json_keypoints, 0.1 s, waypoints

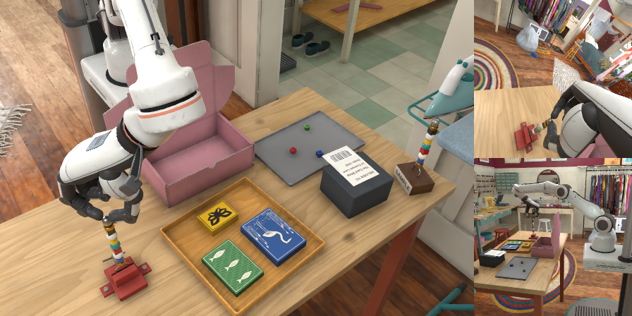R 654 -319 189, 0 0 -100, -75 -66 0, 2, tips 24 49 154, 26 81 157, 9 63 93, -14 59 83, -31 58 75. Base. Camera 1176 -417 782, -59 43 -68, 58 81 0
{"arm": {"points": [653.6, -319.1, 309.0, 662.4, -312.1, 189.0, 645.9, -326.6, 188.9], "thumb": [24.5, 48.6, 154.2], "index": [26.0, 80.8, 156.7], "middle": [9.0, 62.9, 92.9], "ring": [-14.0, 59.0, 82.8], "little": [-30.9, 58.1, 74.8]}, "base": [0.0, 0.0, 0.000]}

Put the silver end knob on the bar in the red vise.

{"arm": {"points": [655.1, -320.1, 304.6, 666.3, -310.3, 184.6, 644.4, -329.5, 184.6], "thumb": [24.5, 44.1, 154.2], "index": [25.0, 87.8, 156.8], "middle": [9.0, 62.4, 97.9], "ring": [-14.0, 58.0, 86.8], "little": [-30.4, 56.6, 78.3]}, "base": [-0.2, 0.0, 0.000]}
